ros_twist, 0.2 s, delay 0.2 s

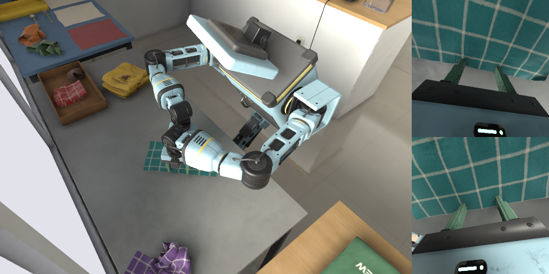R 452 -54 13, 0 0 -100, 76 -65 0, 66. L 542 45 14, 0 0 -100, -76 65 0, 66. Base. Camera 809 620 954, -37 -53 -76, -82 58 0

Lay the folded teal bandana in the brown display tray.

right_twist: {linear: {x: 0.000, y: 0.000, z: -0.005}, angular: {x: 0.00, y: 0.00, z: 0.00}}
right_gripper: {position: 0.059}
left_twist: {linear: {x: 0.002, y: 0.003, z: 0.000}, angular: {x: 0.00, y: 0.00, z: 0.00}}
left_gripper: {position: 0.057}
cmd_vel: {linear: {x: 0.000, y: 0.000}, angular: {z: 0.00}}
